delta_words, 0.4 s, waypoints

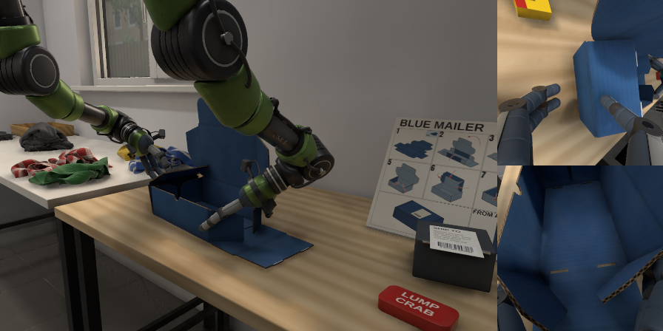R -26 295 775, -45 73 51, 76 2 65, 126, tips 0 -92 134, 12 92 134, -12 94 136. L -237 241 984, 61 78 -18, 43 -51 -74, 58, tips 0 39 145, 12 -37 147, -12 -37 147. Base. Camera 330, 0 21 98, 100 -1 0

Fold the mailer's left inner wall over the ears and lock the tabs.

R right 0t500502501i500496502m500500500 L right 38 down 4 near 44 tipaway 6 ccw 3 tipleft 5 open 1t500500500i500501500m500500500 B500500500
